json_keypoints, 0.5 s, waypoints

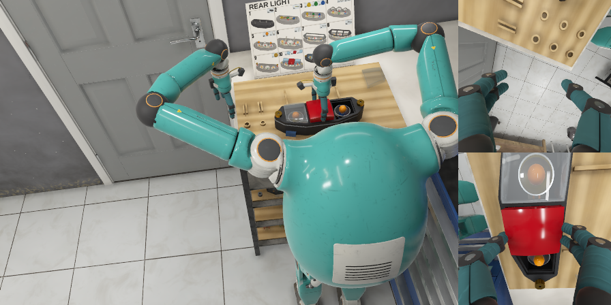R 386 11 975, 0 0 -100, 100 2 0, 82, tips 0 -50 145, 12 49 146, -12 48 146. L 391 341 1043, -1 1 -100, -94 -34 1, 88, tips 0 53 146, 12 -52 147, -12 -52 147. Base. Camera -637 251 2099, 61 7 -79, -5 -99 -12
{"right": {"points": [386.4, 10.6, 1095.1, 335.0, 9.6, 975.3, 436.7, 11.9, 974.8], "thumb": [0.0, -50.3, 145.2], "index": [11.5, 48.6, 146.4], "middle": [-11.5, 48.5, 146.4]}, "left": {"points": [392.2, 340.1, 1163.1, 339.7, 322.6, 1043.7, 441.3, 359.0, 1042.5], "thumb": [0.0, 53.2, 145.6], "index": [11.5, -51.8, 146.9], "middle": [-11.5, -51.8, 146.7]}, "base": [0.0, 0.0, 0.000]}

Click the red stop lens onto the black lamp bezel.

{"right": {"points": [386.7, 10.6, 1113.4, 342.5, 9.5, 993.6, 429.8, 12.2, 993.2], "thumb": [0.0, -10.6, 137.6], "index": [11.5, 16.6, 141.6], "middle": [-11.5, 17.4, 142.5]}, "left": {"points": [392.5, 340.0, 1162.2, 339.6, 322.6, 1042.9, 441.7, 359.1, 1041.6], "thumb": [0.0, 53.0, 145.6], "index": [11.5, -51.6, 147.1], "middle": [-11.5, -52.1, 146.7]}}
